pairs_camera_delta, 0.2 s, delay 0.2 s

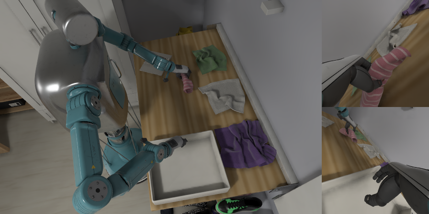R 67 194 1035, 10 45 89, 81 -56 20, 50, tips 15 14 124, 21 79 125, 4 80 125. L 146 -184 1373, 23 39 89, -95 28 12, 9, tips 16 -38 123, 21 -59 125, 5 -63 125. Base. Camera 1915, -11 -54 -84

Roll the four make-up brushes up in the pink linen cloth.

R: position x=+0 y=+0 z=+0 grip=+1 thumb thumb_x=+0 thumb_y=+0 thumb_z=+0 index index_x=+0 index_y=+1 index_z=+0 middle middle_x=+0 middle_y=+0 middle_z=+0 | L: position x=-4 y=+30 z=-12 rotation rx=-0.1 ry=+1.7 rz=+1.1 grip=-9 thumb thumb_x=+1 thumb_y=-11 thumb_z=-4 index index_x=-1 index_y=+8 index_z=-2 middle middle_x=+0 middle_y=+4 middle_z=-1 | base forward=+0 left=+0 turn_left=+0.0
